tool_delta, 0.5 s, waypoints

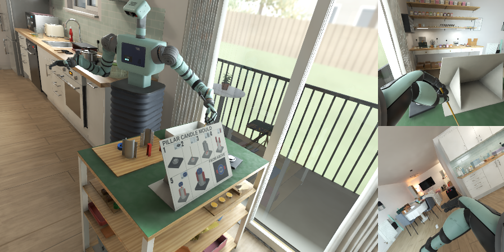R -751 393 1440, 34 20 -92, -94 -3 -35, 81, tips 13 -10 103, 18 89 104, 3 90 105. L 184 509 1207, -39 71 -59, -80 5 59, 0, tips 13 -36 105, 20 -46 105, 5 -46 106. Base. Camera 723, 7 42 91, 99 -16 0

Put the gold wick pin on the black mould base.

R500500501500500500500 L414360474548488454500t500497499i500501500m500502499 B500500500
